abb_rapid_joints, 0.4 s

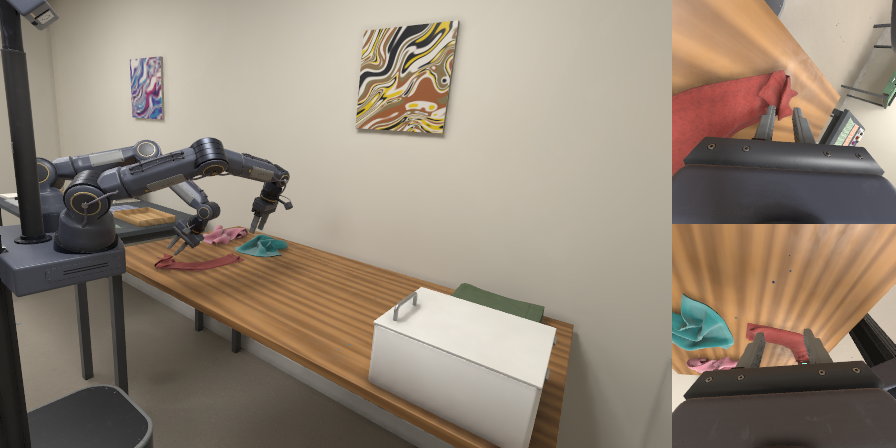R joints 33 56 39 56 -34 84 -108, 576 -313 191, -12 32 -94, -94 -34 0, 56. L joints -28 84 15 63 -40 93 93, 399 -34 72, -32 57 -76, -38 66 65, 25. Torso joints 593. Base. Camera -351 -1351 550, 79 57 -23, 60 -80 8
T_ROB_R: MoveAbsJ [32.7,56.2,39.5,56.4,-34.0,83.7,-108.5], vmax, fine, tool0;
T_ROB_R: g_MoveTo 55.6;
T_ROB_L: MoveAbsJ [-28.3,84.1,15.2,63.3,-40.2,93.3,92.6], vmax, fine, tool0;
T_ROB_L: g_MoveTo 24.7;
Set_torso [593.0];
Set_base [0.0,0.0,0.0];

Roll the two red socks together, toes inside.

T_ROB_R: MoveAbsJ [32.7,56.1,39.5,56.4,-34.0,83.8,-108.5], vmax, fine, tool0;
T_ROB_L: MoveAbsJ [-24.5,68.4,18.7,82.0,-41.1,78.7,96.0], vmax, fine, tool0;
T_ROB_L: g_MoveTo 29.4;
Set_base [-0.2,0.1,0.0];
